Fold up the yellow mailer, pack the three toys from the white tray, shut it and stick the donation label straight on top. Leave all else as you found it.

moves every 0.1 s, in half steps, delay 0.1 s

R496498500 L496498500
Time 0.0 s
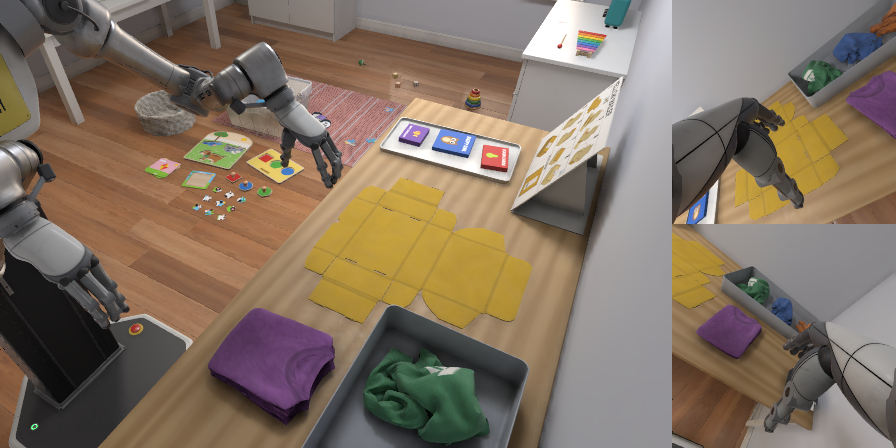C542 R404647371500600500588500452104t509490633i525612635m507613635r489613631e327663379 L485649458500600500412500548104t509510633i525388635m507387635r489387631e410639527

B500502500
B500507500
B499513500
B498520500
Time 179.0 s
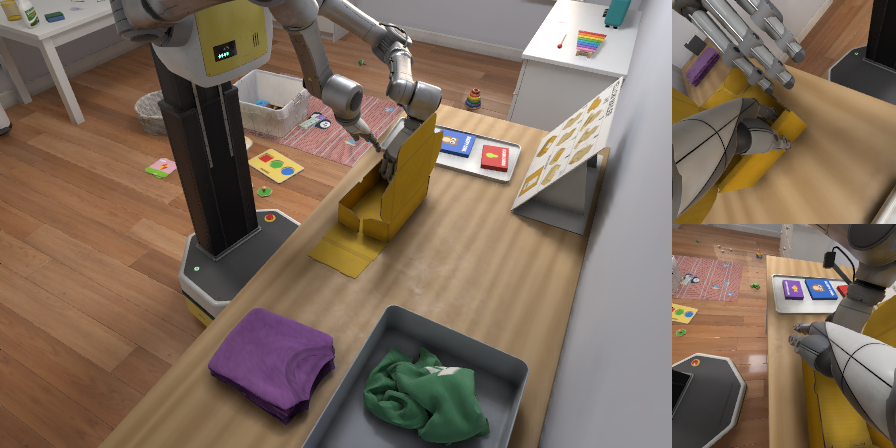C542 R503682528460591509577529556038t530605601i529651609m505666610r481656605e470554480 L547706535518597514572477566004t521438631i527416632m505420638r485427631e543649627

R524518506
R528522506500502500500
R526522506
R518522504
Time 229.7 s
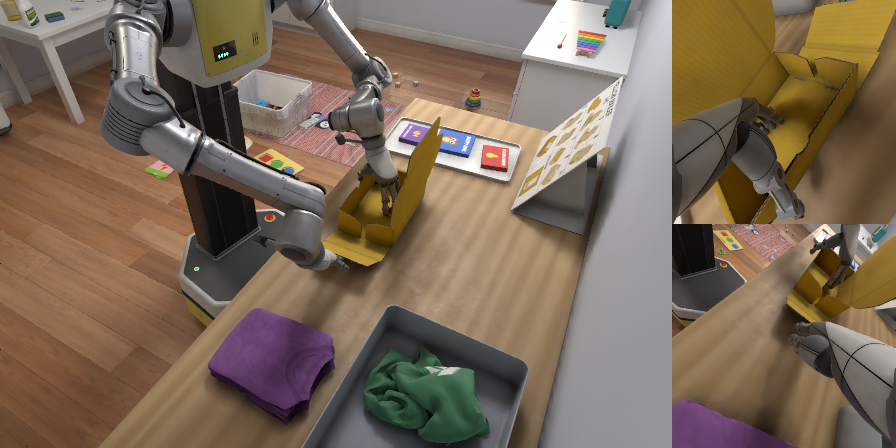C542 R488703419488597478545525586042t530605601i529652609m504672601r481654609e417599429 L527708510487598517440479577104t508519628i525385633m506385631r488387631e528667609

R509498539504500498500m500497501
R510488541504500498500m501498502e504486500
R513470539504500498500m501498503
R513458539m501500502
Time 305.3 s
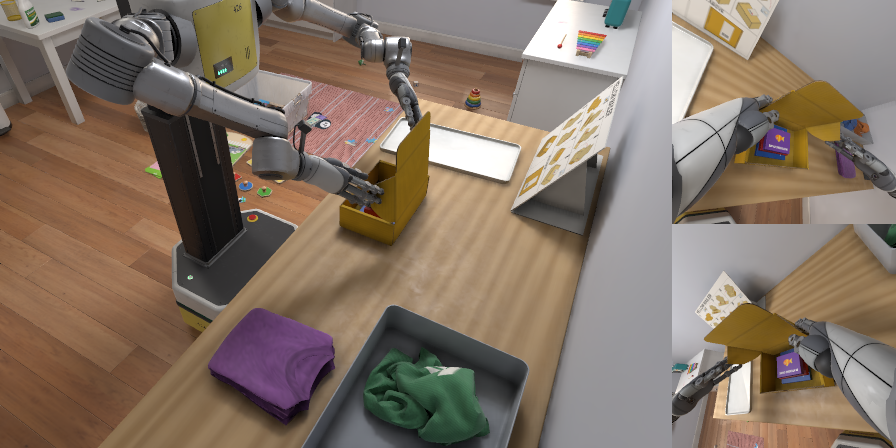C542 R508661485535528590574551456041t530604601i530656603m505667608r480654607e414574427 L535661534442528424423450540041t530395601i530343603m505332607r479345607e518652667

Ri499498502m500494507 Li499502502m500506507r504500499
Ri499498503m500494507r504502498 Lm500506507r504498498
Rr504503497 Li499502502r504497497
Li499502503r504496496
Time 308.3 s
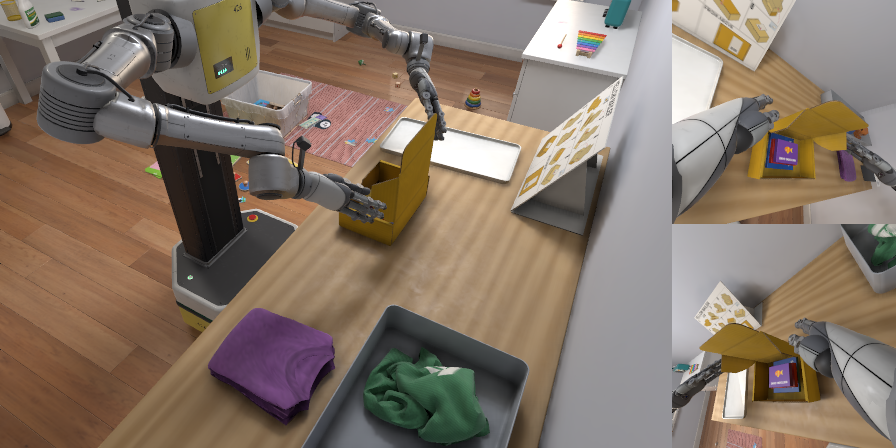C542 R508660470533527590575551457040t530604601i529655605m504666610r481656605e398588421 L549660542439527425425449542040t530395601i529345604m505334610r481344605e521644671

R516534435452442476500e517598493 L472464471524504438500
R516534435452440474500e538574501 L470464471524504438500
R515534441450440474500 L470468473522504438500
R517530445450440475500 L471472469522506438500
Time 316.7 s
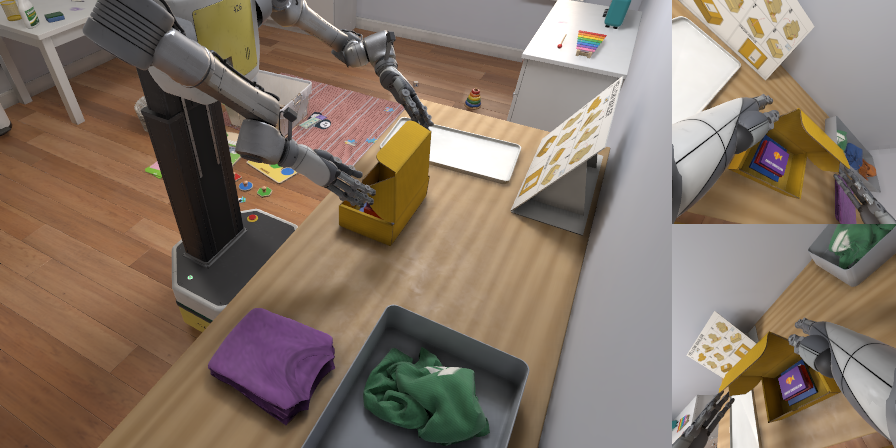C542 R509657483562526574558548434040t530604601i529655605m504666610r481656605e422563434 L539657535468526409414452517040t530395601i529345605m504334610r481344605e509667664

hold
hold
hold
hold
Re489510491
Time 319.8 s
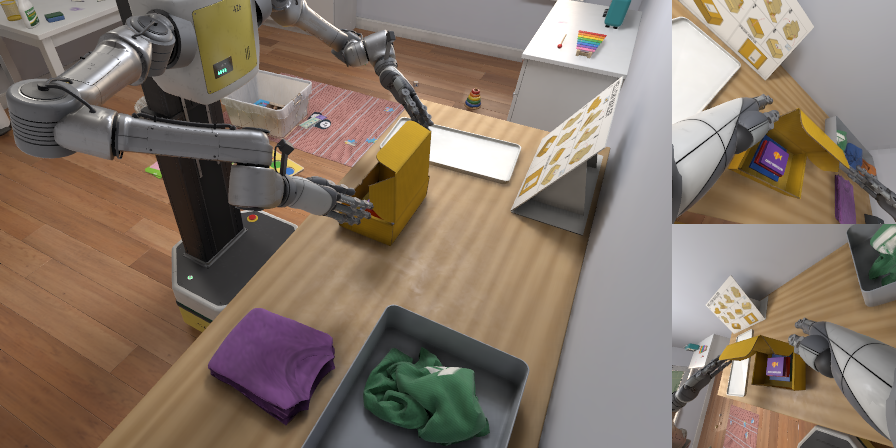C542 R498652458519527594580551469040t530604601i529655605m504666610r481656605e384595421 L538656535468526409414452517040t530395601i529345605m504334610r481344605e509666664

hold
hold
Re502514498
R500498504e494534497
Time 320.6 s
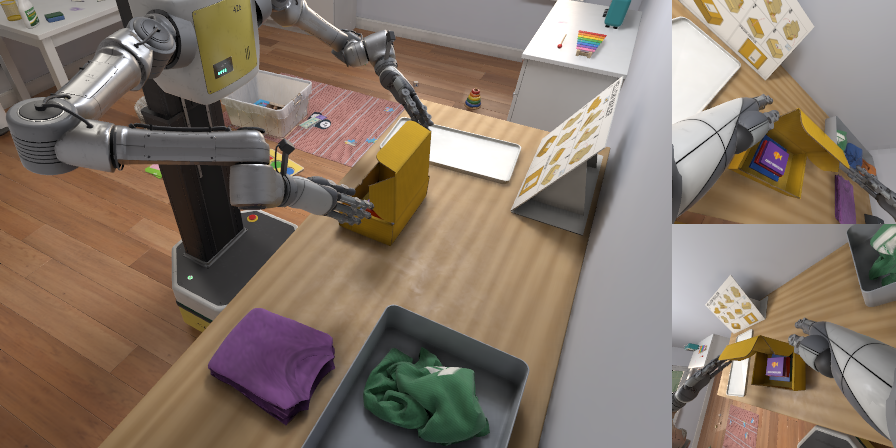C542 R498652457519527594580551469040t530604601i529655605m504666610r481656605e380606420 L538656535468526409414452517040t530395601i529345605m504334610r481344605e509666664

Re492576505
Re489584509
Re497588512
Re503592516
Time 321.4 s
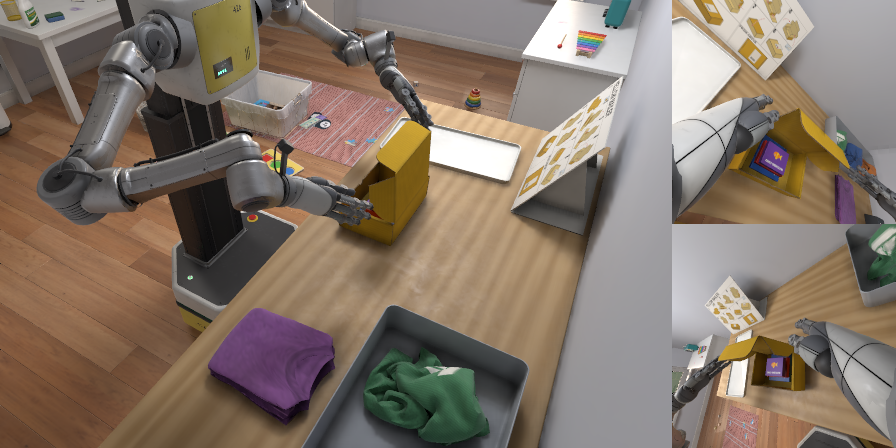C542 R498652457520527594580551468040t530604601i529655605m504666610r481656605e378637426 L538656535468526409414452517040t530395601i529345605m504334610r481344605e509666664

Re538596544
hold
hold
hold
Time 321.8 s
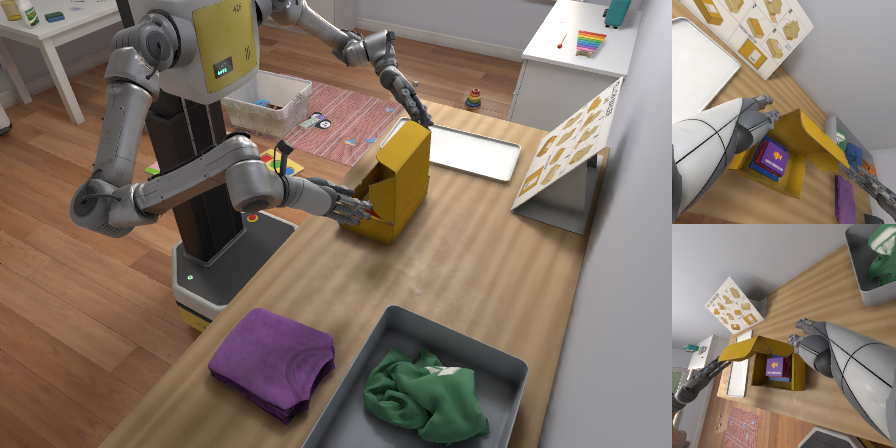C542 R498652457520527594580551469040t530604601i529655605m504666610r481656605e383655433 L539656535468526409414452517040t530395601i529345605m504334610r481344605e509666664

hold
R502498504498500500500 L500498500500500502500
R513498515500508504500e512504501 L507494495504500504500
R527496531499518510500e518506502 L513490491507500507500
R535494537501524512500 L515486487509500509500
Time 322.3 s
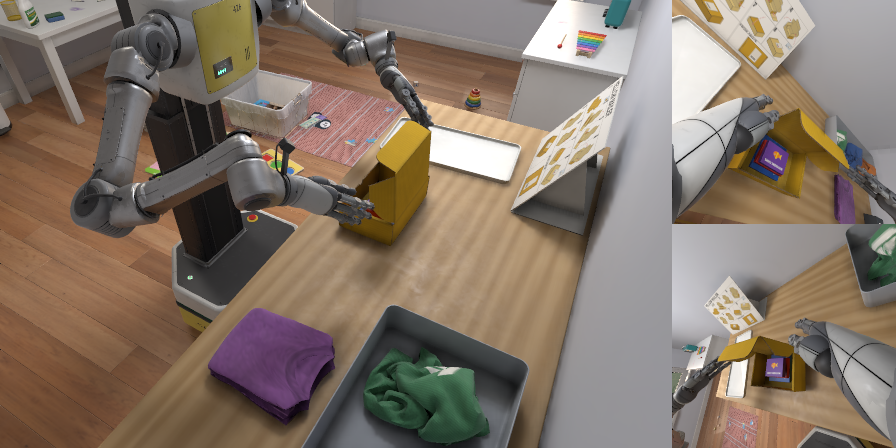C542 R499652458521527594579552467040t530604601i529655605m504666610r481656605e384655433 L539656534467526409415451517040t530395601i529345605m504334610r481344605e511666663

R535494539501524512500 L515486487509500511500
R533494539501522512500 L515486485509500511500
R533494539499522512500 L515486485511500509500
R535494537499524512500 L515486485511500509500
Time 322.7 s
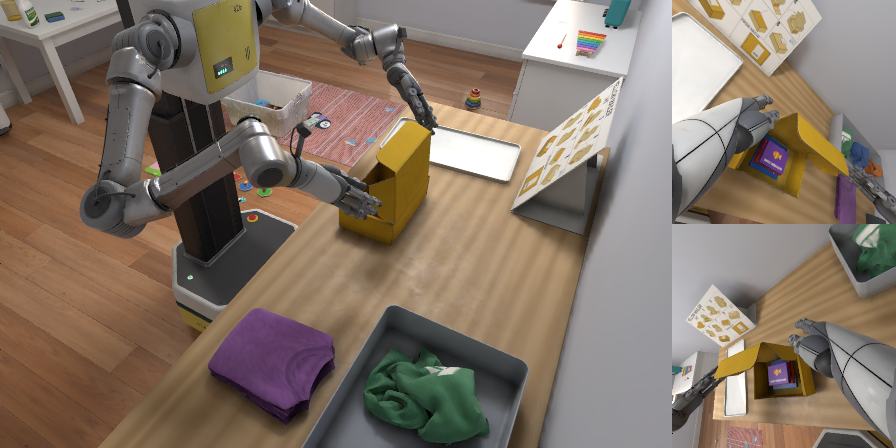C542 R508651467535530589566559454040t530604601i529655605m504666610r481656605e390656433 L543654531465530411419442513040t530395601i529345605m504334610r481344605e520659658

R535494537501524512500 L515486485509500509500
R533494537501522510500 L513488485509500509500
R531494537499522508500 L509488487509500509500
R531494537499520508500 L509488487507500507500
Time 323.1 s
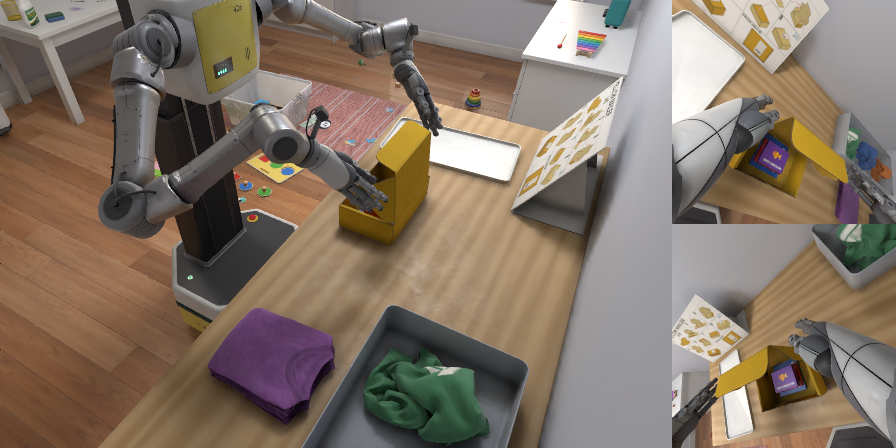C542 R516651474547533582552564444040t530604601i529655605m504666610r481656605e400657435 L546652528463534414423436508040t530395601i529345605m504334610r481344605e526653653

R531494535501520508500 L508488483507498507500
R529496537501518506500 L500494476506494505500
R525500538500514504500 L487496467502492502500
R523500538500514502500 L479498464500488500500
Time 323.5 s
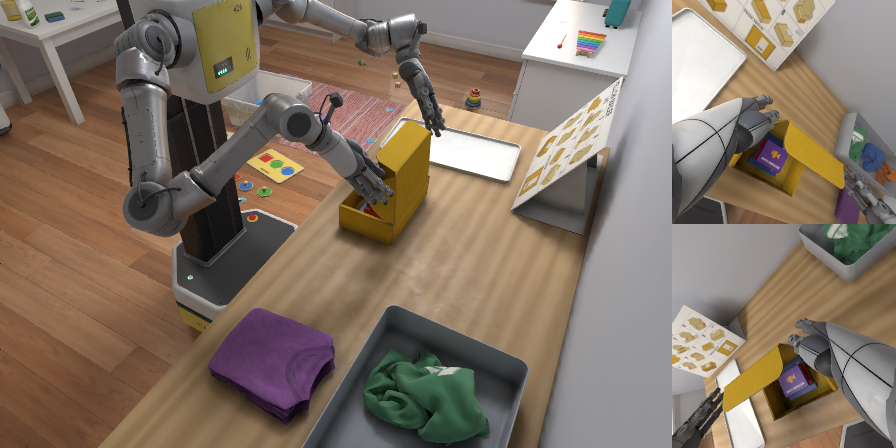C542 R523650481556536575540567438040t530604601i529655605m504666610r481656605e410660438 L547651523463536414426433503040t530395601i529345605m504334610r481344605e529652646

R521500536500516500500 L477500464500484500500
R521500536500518498500 L477502464500482500500
R519502536500518500500 L479502464500482500500
R517504530500518500500r500499501 L483502468500482500500r500501502
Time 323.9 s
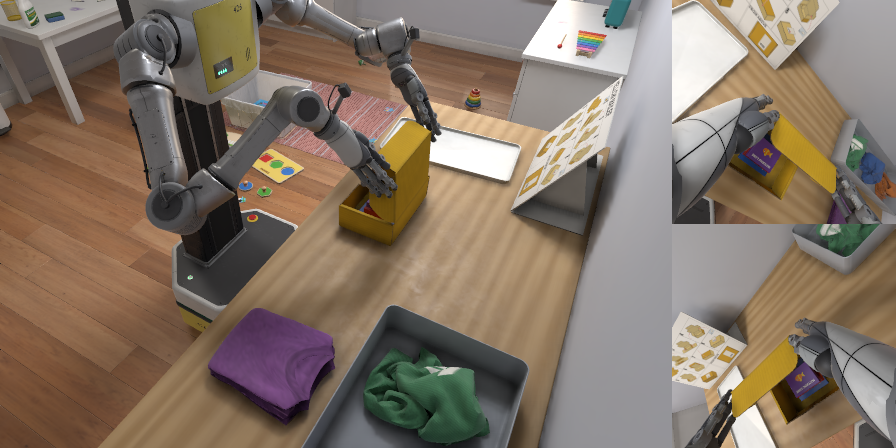C542 R527651487563536569534567434040t530604601i529655605m504666610r481656605e417663443 L544651516472536411426432496040t530395601i529345605m504334610r481344604e529656639

R516502525500516500500 L486502475500482500500r500501502
R514502523500516500500 L488502477500484500500e497510462
R512504523500514498500 L486504479498486498500r501502502e493514467
R494510524497508490500r500498503 L476510494493492491500m501500500r501502503e473540484
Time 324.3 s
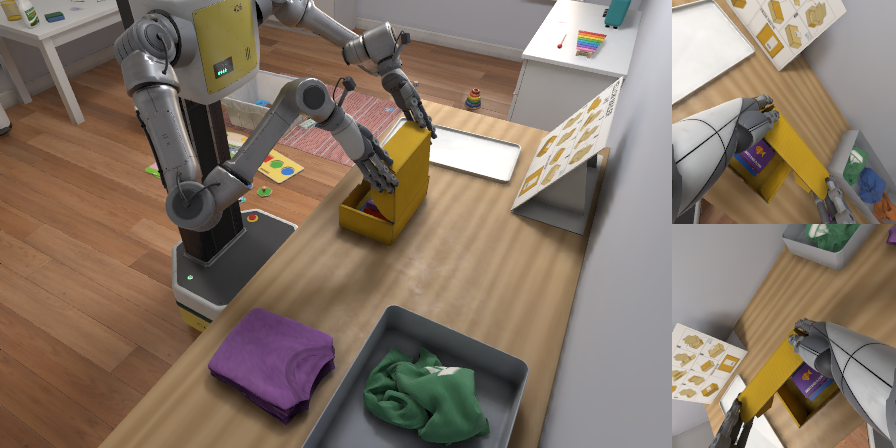C542 R532651492572537559523567429040t530605601i529655604m505667609r481657604e425666449 L542651510485537408427433485040t530395601i529345605m504333609r480342603e528660628

R476520524492502481500m500498502 L467518509489498483500m500501501e448570499
R465524527490498477500 L460522517486500479500r500502503e431582510
R468524525490498479500r499498503e449552532 L462522517486502481500i499501501r500503503e427578514
R480516518495498486500i499498502m500497503e465540529 L477516510489502487500m500503503
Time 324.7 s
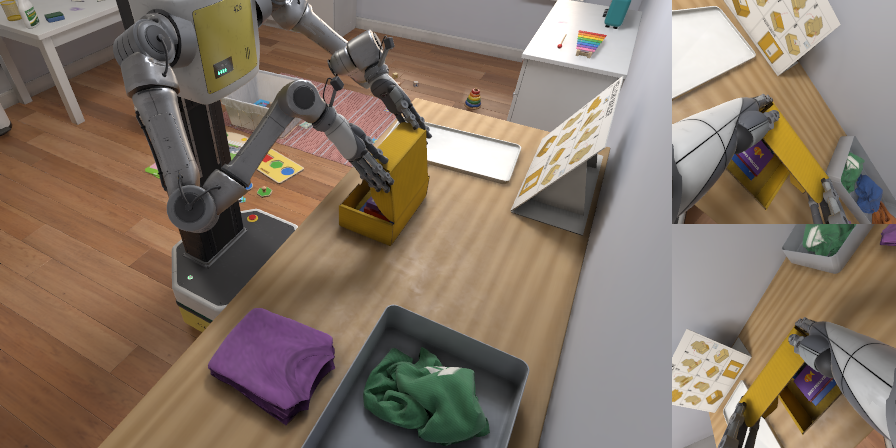C542 R527654496578532554529558423041t530605601i530656603m505667608r481657605e417674454 L536654512492533406420442487041t530395601i529344603m505332608r482342604e516674629

Re485520515 Li499502502r499503502
Ri498498503 Lm499503504r499502502
Rm499496504r500497503 Lm499503504
Ri498497504 L496500498r499502503
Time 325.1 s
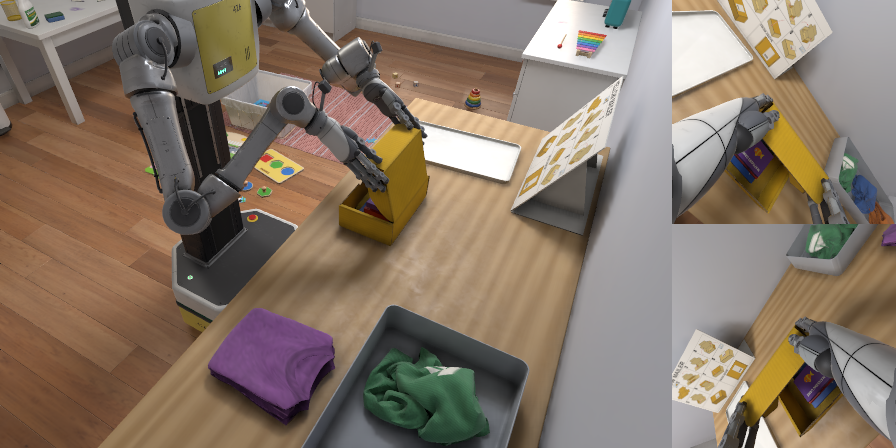C542 R525656497579530553531554422041t530605601i530656603m505667608r481657606e415677455 L535656513494531405417446488040t530395601i529345604m505333608r481344605e514676629

R499504506502496498500i498497503 L494502499
R487514513497496490500i498498503m499496505r499499501 L483514507493504493500m500504504
R474526520492498481500i498497503m499497504r499499500 L471526513487504483500
R468534523490496477500i498497504 L462534517484504478500i499501502r500502502
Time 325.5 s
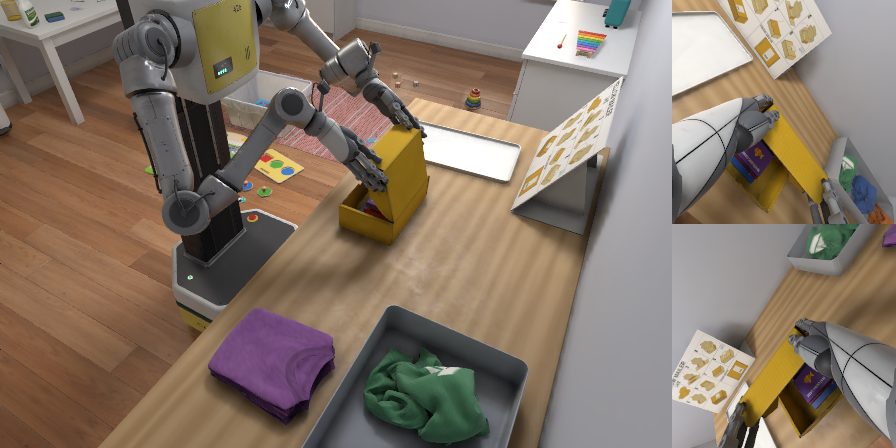C542 R524657498580529552532552421041t530604601i529656603m505666608r481655607e413678456 L534657513494530405416447488040t530395601i529345604m505333609r481344606e512678631

R468538523488494475500t500500499m499496505r499500500 L464536517484506476500m499504504r500501501
R470540521488494475500r500500501 L468538517484506476500
R472542520488494475500r500500501e416532537 L470542517484506478500i499500500m499504505e425534554
R472544518490494475500t500501499i498496504e418526537 L471544515482506478500m499505505e421530551
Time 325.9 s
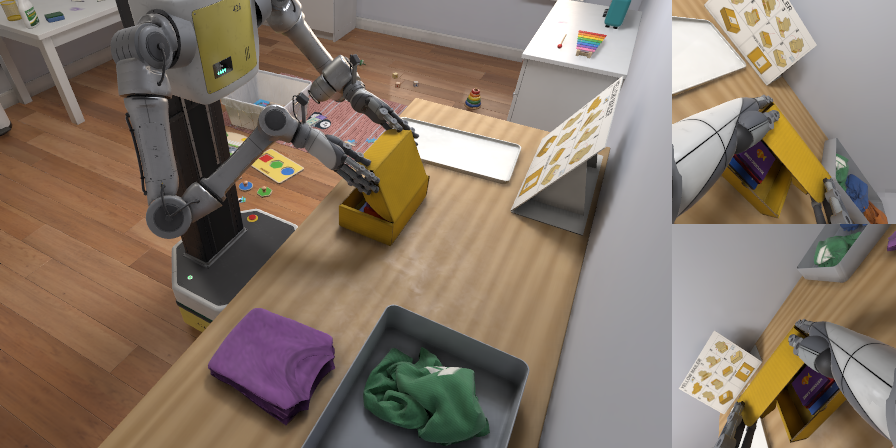C542 R518663501584522550540536416041t530604601i529656604m505666609r480656605e398687463 L527663517498522402407463494040t530395601i529345605m505334609r481344606e498687640

R474546518490492477500m499496505r501500500e420528547 L473546514484506478500m499504505
R476546518490492477500t500499502r501500499e419534571 L475546514484506478500r499500500
R476546516490492477500t500500501i498498502e422536591 L477546514484508480500
R479546514492492477500m499497503r500499500 L477546514484508480500e386532516
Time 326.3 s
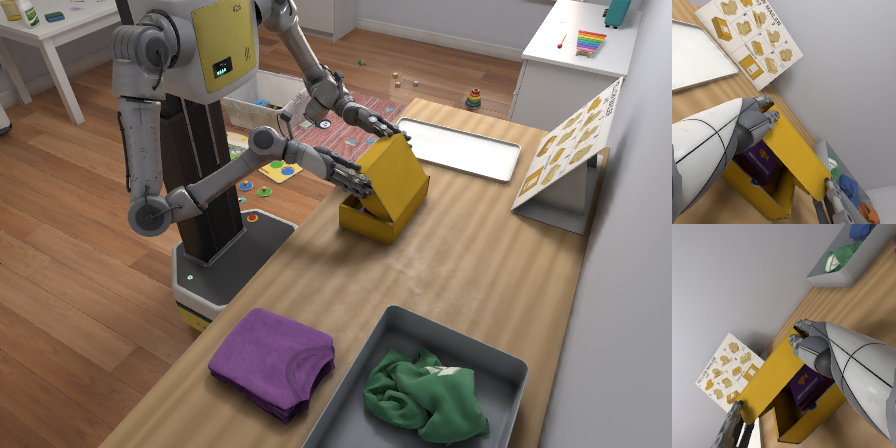C542 R512672504586512550548518414040t530604601i529654605m505666610r481657605e378695479 L521672521499511401402482499041t530395601i528344604m505334609r481344605e477694650

R479546514492492479500r500499501e438528607 L477546514485508483500i500501501e370534497
R481544512494494481500t500499501e454524614 L481542510487506485500m498505506r500501501e381528485
R485538511495496486500t500499501m499495505r500500501e469518606 L483538509491504489500
R489532509497496490500t500500499r500499501 L486532505493504491500i500502502m497506506
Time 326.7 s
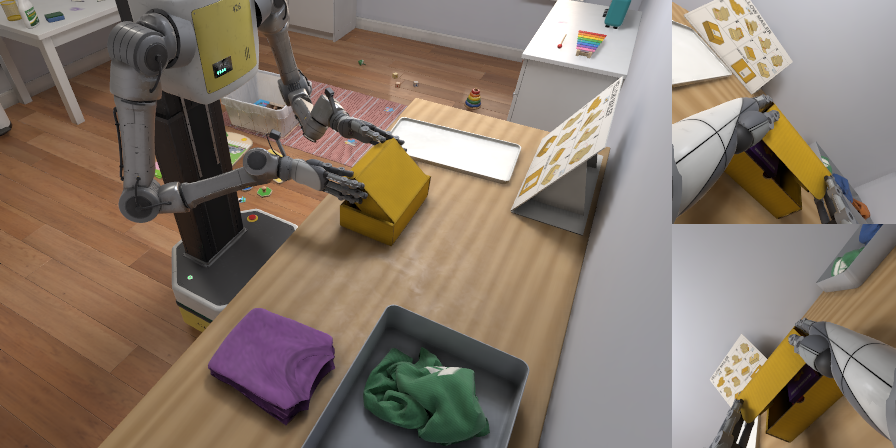C542 R508679506586504551551505414040t530604601i529655605m505667609r481657604e369699496 L518679524498504400400495502041t530395601i528344604m506333609r480343605e457699649

R489528507497496492500t500501499r500498502 L490528505493504493500i500502502m497505505
R489514493m498495506 L501514512
R488498475r500498503 L514498523i501502501m497506506r501501501
R485484461i500500499 L527484533i501499499
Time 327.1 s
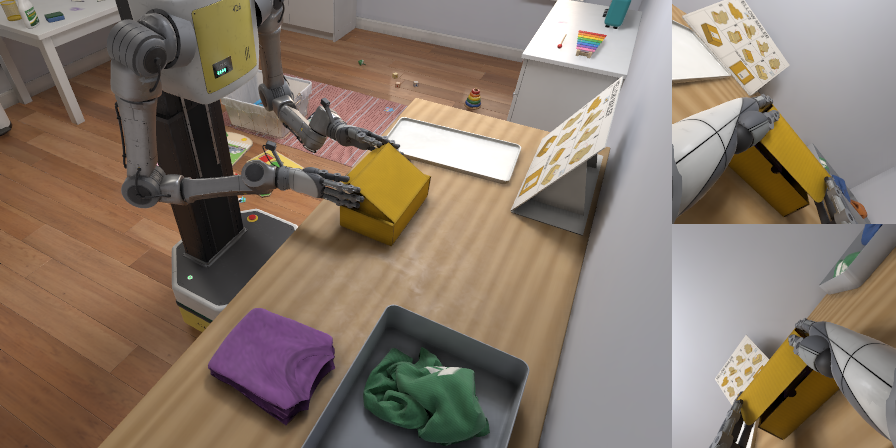C542 R505684506586501552552499414039t530604601i528653606m505665610r481656605e366701511 L517683525498500400400501502039t530395601i528346606m505335610r480344605e443701644

R480478454t500499500i501502498m500501499r500501500 L531476539m500499500
R476472452m501503496r500501499 L530472543m502496496r500499499
R476470456500500498500t500500499m501504496r500501498 L527472540m502496496
R484482473t500501500i501500500 L516480525
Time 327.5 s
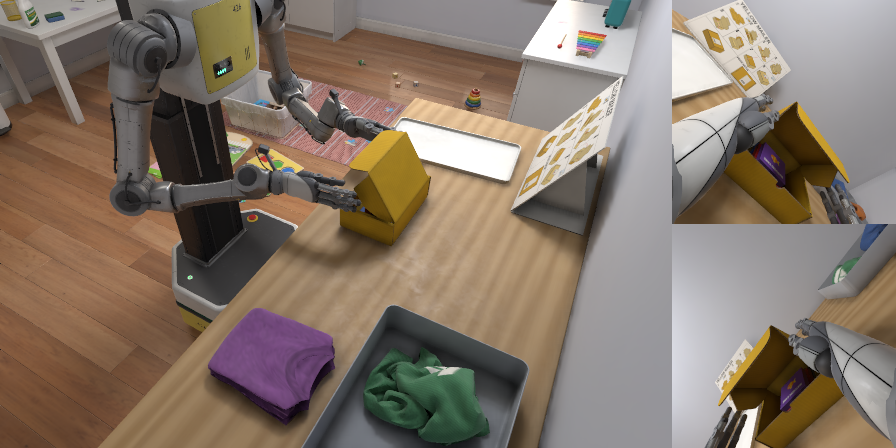C542 R502679497585501553553500415039t530604601i528655605m504663613r481656606e362698498 L523679533496500400400500504039t530395601i529345605m503337613r481344606e452698654

L505492510
R498498500
Rm500500499
hold
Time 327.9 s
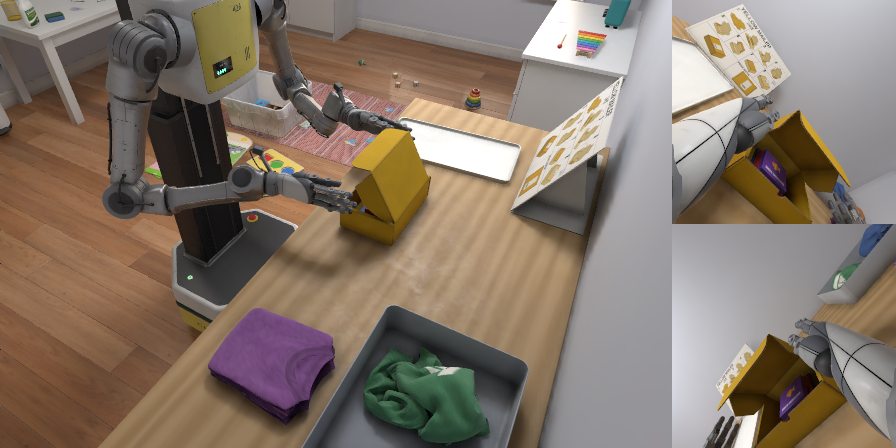C542 R500677494585500553553500415040t530605601i529655605m504666610r481656605e360697495 L525677536496500400400500504040t530395601i529345605m505335611r481344605e455696657

Rm501500500 L500498502
hold
R498500500
hold
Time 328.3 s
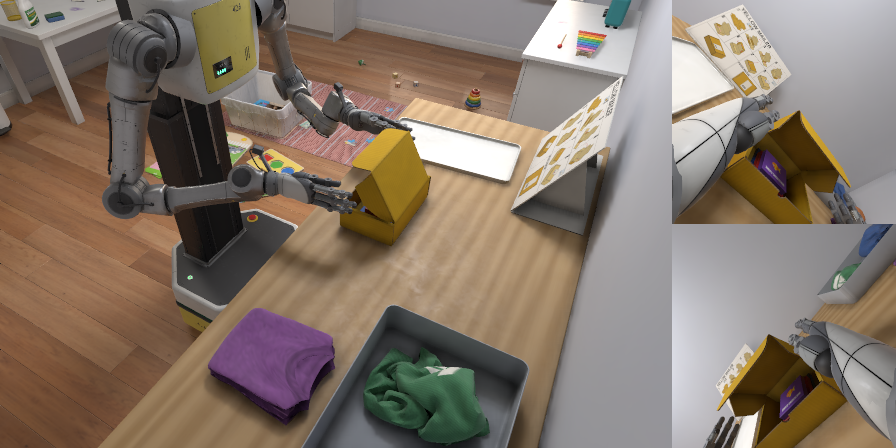C542 R500677494585500552552500415040t530605601i529655605m505666610r481656605e361697495 L525677536496500400400500504040t530395601i529345605m505335611r481344605e455696657

hold
hold
R482512517481496510500e481478448 L516484497510520505500
R467524533462494523500e468458405 L535468493521540510500e721392590
R460532543451492530500 L551462492529552513500
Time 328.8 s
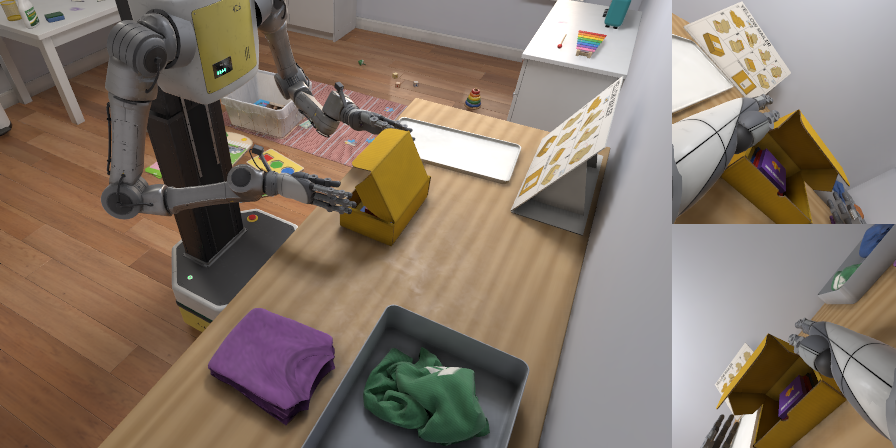C542 R499678495585505553553497415040t530605601i529655605m505666610r481656605e359696491 L526676536491502400400498509040t530395601i529345605m505335611r481344605e463693661

R458534546447490531500 L551462490531556515500
R458530542449490530500 L549460494531552513500
R467522535458492524500e519460421 L542466498527542510500
R473516532464492523500e528472438 L536470499523536508500
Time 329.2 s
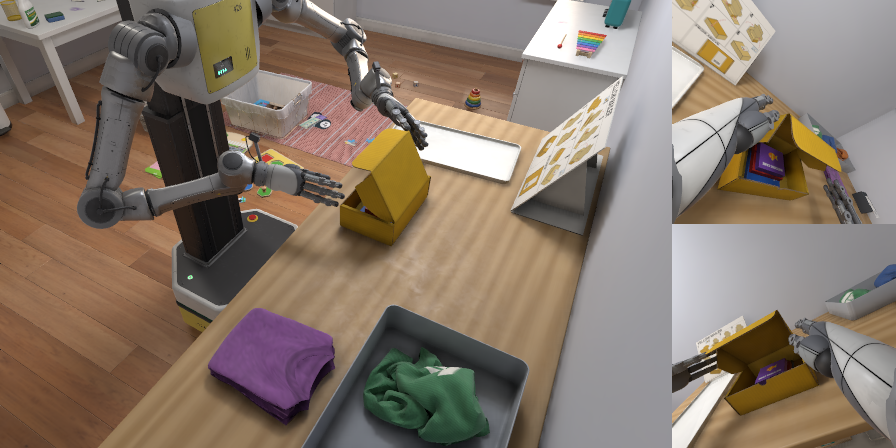C542 R491687503577541549560480422039t530605601i529655605m505666610r481656605e355685471 L534670534454517413411484543039t530395601i529345605m505335611r481343605e513655673

R479512530466492521500e534482455 L532474497521534508500e594318454
R487504531468492519500e547490464 L534474497519532508500e580324437
R495496532468492519500e561498471 L534474497520530506500e563340423
R499494530468494519500e570506482 L533474495520532506500e550366414
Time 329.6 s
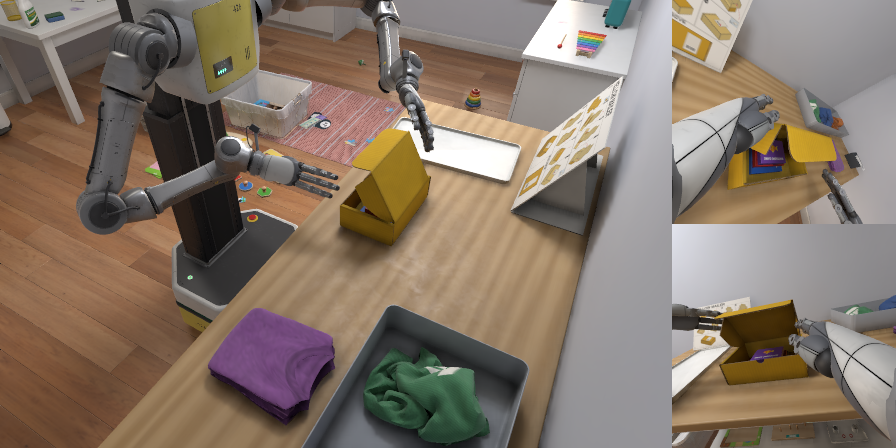C542 R486691509568562539567470432039t530605601i529655605m505666610r481656605e362682462 L540665533433523430426470561039t530395601i529345605m505335611r481343605e533619664

R505484537462494523500e597516493 L531472491521536508500e541386397
R516470548453492530500e642528509 L533470485525544508500e537406375
R525460554447490533500e682530530 L518474474525544508500e529434374
R529458557443488535500e698520550 L492486459522532506500
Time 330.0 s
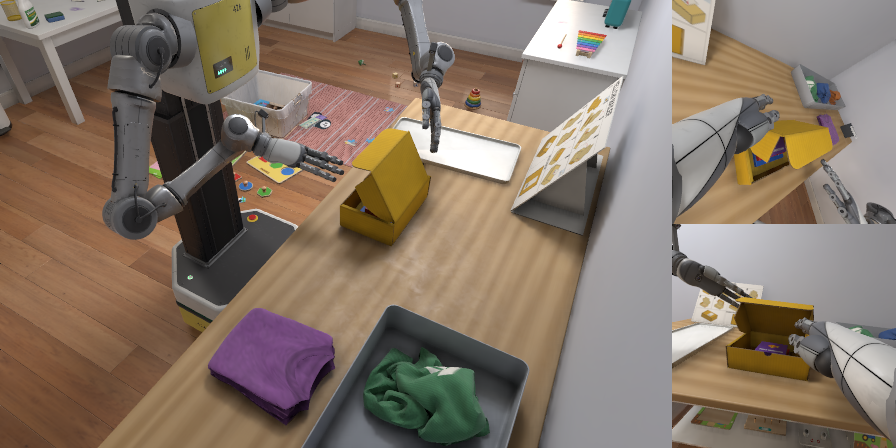C542 R488687518552584518576464446039t530605601i529655605m505666611r481656605e391687463 L548659532414527457449455573039t530395601i529345605m505335611r481343605e543593638

R538452542449490532500e679512566 L460500450512518503500
R555444517460492525500e638508576 L440508447
R556458497475496516500e585506562 L438512452e504500460
R541490490485498509500e536500525 L451510468e503494468
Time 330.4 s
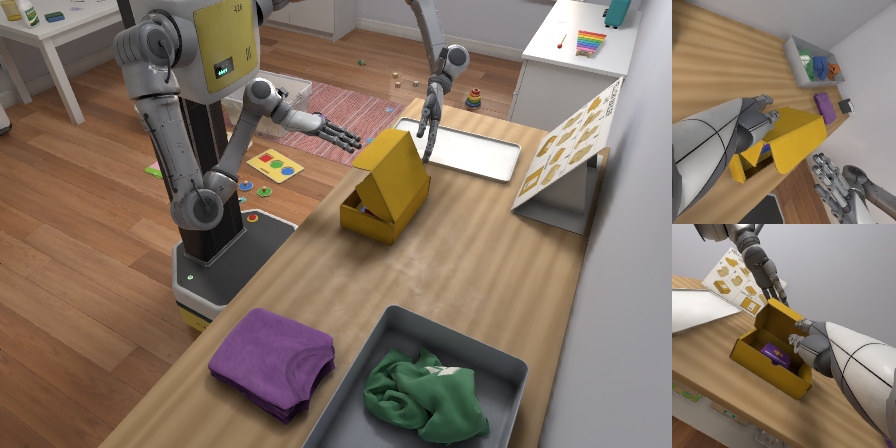C542 R495680523536593493585465462039t530605601i529655605m505666611r481656605e416689474 L541659524409527469459448575039t530395601i529345605m505335611r481343605e545592629

R523518488e502498498 L465510485e501500484
R511530493 L476508498e500504500
R500542500m499501498 L483508507e500506504
R492552503m499501498 L483510511e502512502
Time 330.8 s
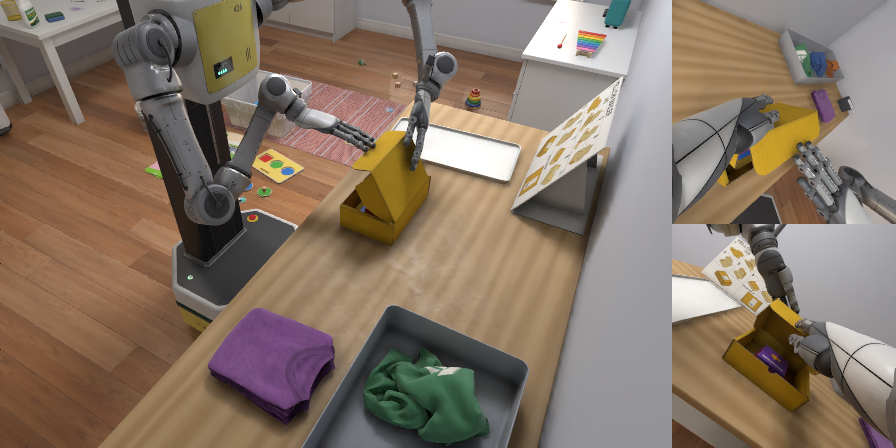C542 R501681521532594487587466465040t530605601i529655605m505666610r481656605e420689477 L534662519409527469459448575039t530395601i529345605m505335611r482343604e545591626

R490556503m499500499 L481512510r498502502e502512504
R492554501m499498502 L481512508e501514506
R496550500 L483514507r497503503
R500544498 L485512507r496503504
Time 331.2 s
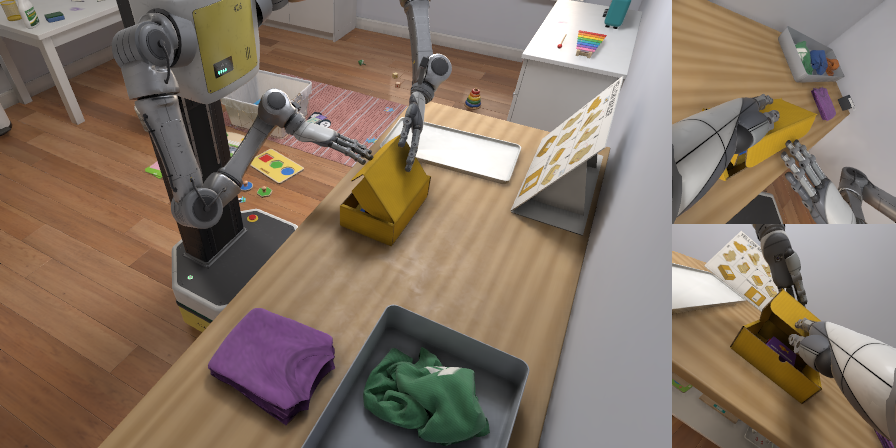C542 R500694522532594487587465465040t530605601i529655605m505667608r481656605e410691476 L530664521409528469458449575039t530395601i529345605m505335611r483342603e545593629

R500542498m499498503 L485514507r496503504
R498538498 L485516507r496503504
R498532500m499497503 L488514505r496503504
R496524500 L490512503r495503503
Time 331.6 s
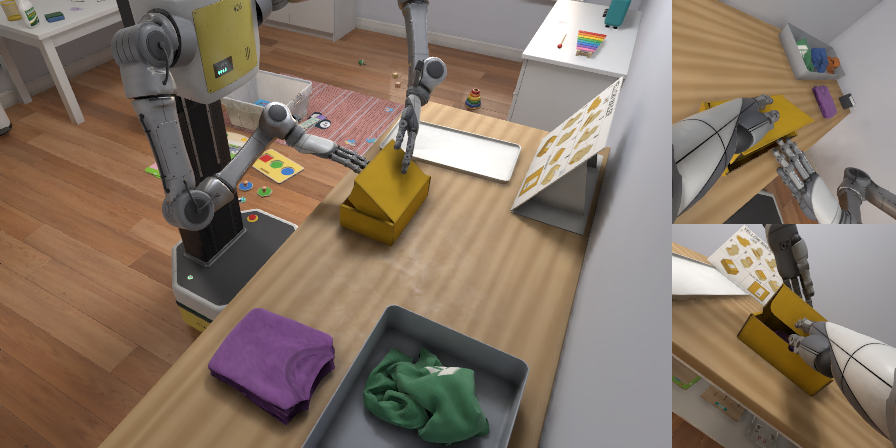C542 R500701522533593486587464465040t530605601i529655605m505666610r481656605e406692476 L528667523409528469458449575039t530395601i529345605m505335611r483342604e545595630

R498512500e501498494 Lr495504504
L494502501502502502500r495507507
Rm499501499 Lr495502501
R498498498m499502499
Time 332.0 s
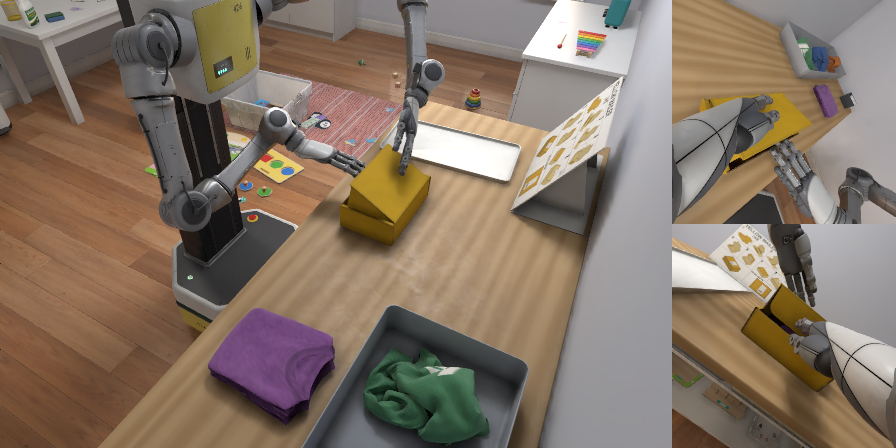C542 R500705522533594487587465465038t530605601i529655605m505663612r481656605e405692475 L528669523409528469458449576039t530395601i529345605m505335611r482345608e545596630

Lr495500498
R500500498m499503498 L494504499r495500498
R502506500m499502498 L496508502r495500497
R500508504 L496512502
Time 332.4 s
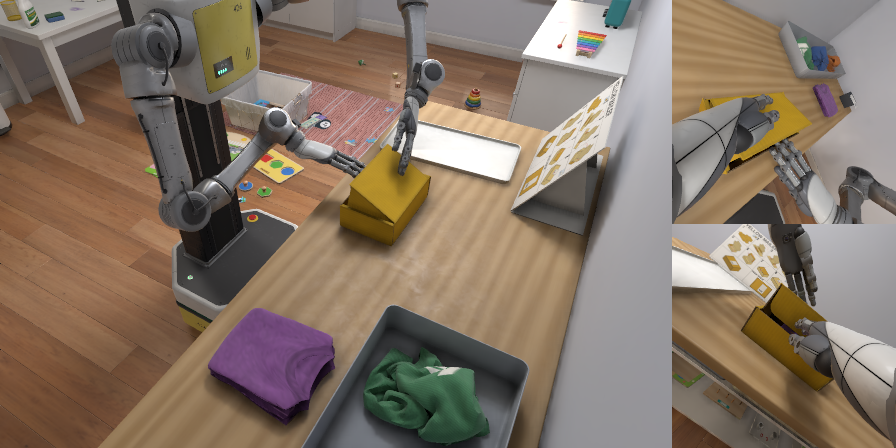C542 R500705522532594487587465465038t530605601i529655605m505663613r481656605e405692475 L528669523409529469458450576039t530395601i529345605m505335611r482345608e545596630

R496506504m499503496 L494516501r494500497
R490502505 L494516501r493500497
R483496509m500505493 L494514501r491497495
R475492514500502500500m500503496 L494512501r490496495
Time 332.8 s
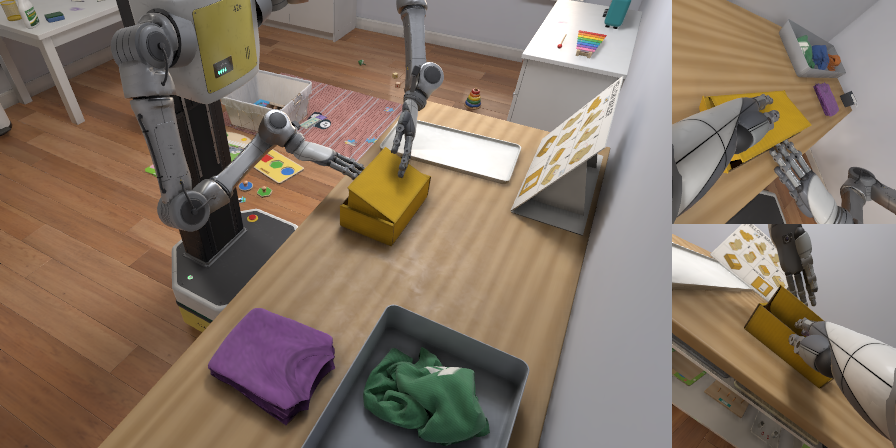C542 R498707523532594487587465465038t530605601i529655605m504663613r481656605e403693476 L527671524409529469458450576039t530395601i529345605m505335611r484345605e545598630

R466488519m501505494 L494510501r490499500
R471488515m501503496e493506507 L496512500r490500501
R485492509m501501500 L498514500r491502502
Rm500499502 L496516502504500502500r492502502
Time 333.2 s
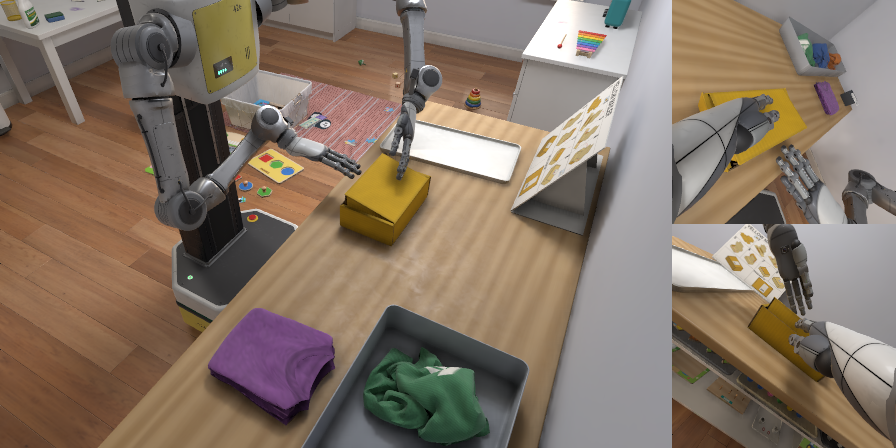C542 R493705527532594487587465464040t530605601i529655605m505667608r481656605e401695478 L526674524409528470459450576039t530395601i529345605m505335611r480343603e545600630

Rm500498502 L496516502r493502502
Rm500499501 L496514502
Rm500499500 L498514502r494500500
L498512502r494501501
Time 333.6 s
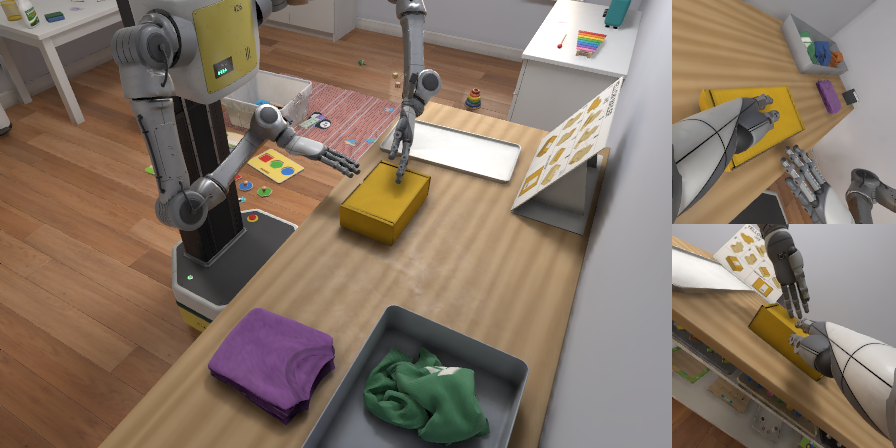C542 R493705527532594487587466464039t530605601i529655605m505666610r481656605e401695478 L526676524409529470459450576039t530395601i529345605m505335611r480344604e545601630

L496514500r493501501
L496514498r491501501
hold
R498500498 L494498497r488499499
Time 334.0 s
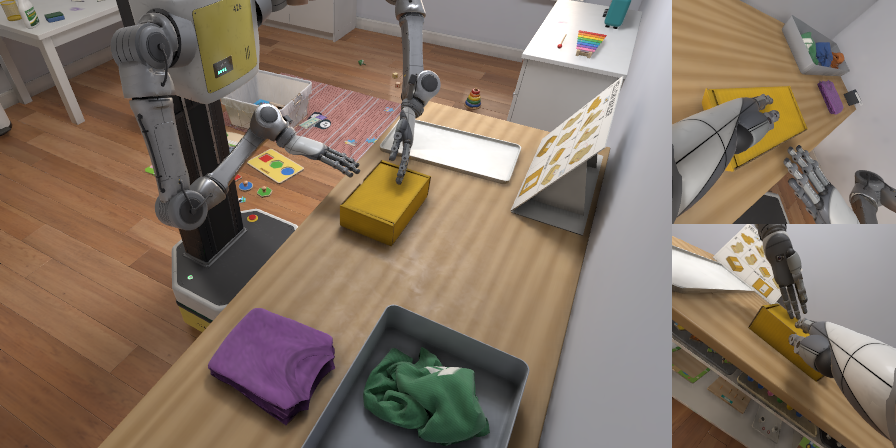C542 R493705527532594487587466464039t530605601i529655605m505665610r481656605e401695479 L527678525410530469457451576039t530395601i529345605m505335611r485346608e545603631

L494476497
L496456498r488500498
L498446500r493499498
L496454500r505497497
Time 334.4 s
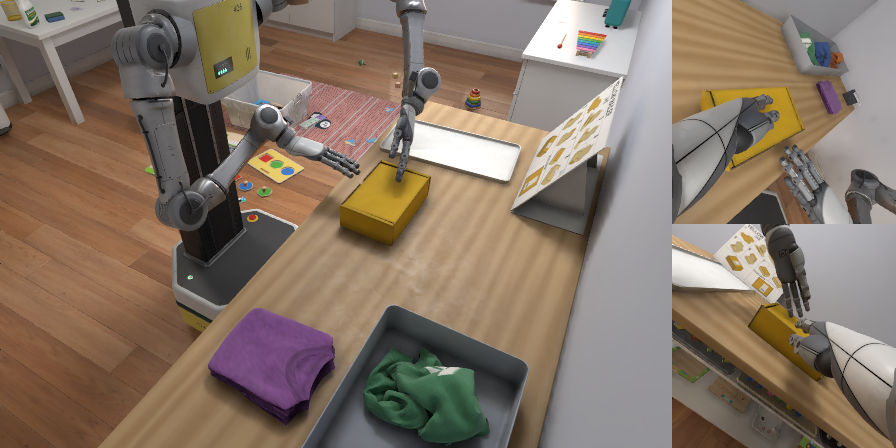C542 R493705526532594487587466464039t530605601i529655605m505665610r481656605e401695478 L526674524409529470459449575039t530395601i529345605m505335611r473345606e545599630

L496476500r508496496
Lr508497497
hold
L498498500r501501501
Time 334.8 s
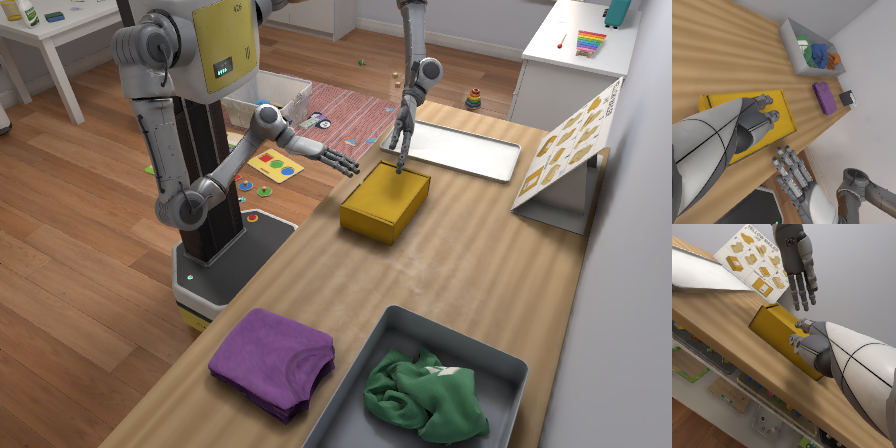C542 R492705527532594487587466464039t530605601i529655605m505665610r481656605e401695479 L526668524409528470459448575039t530395601i529345605m505335611r480342604e545595631

hold
hold
Re475514528 Lr500501501
R498498502e453528560
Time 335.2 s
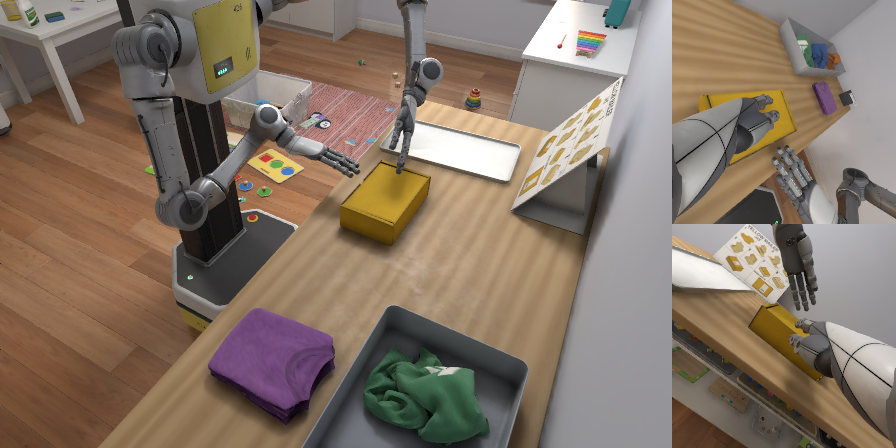C542 R493705527532594487587465464039t530605601i529655605m505665610r481656605e399696481 L526668524409528470460448575039t530395601i529345605m505335611r481343605e545595631

Re443532577
Re445528581
R498500498e448522586
R485496467e442510543 L503492506500502498500
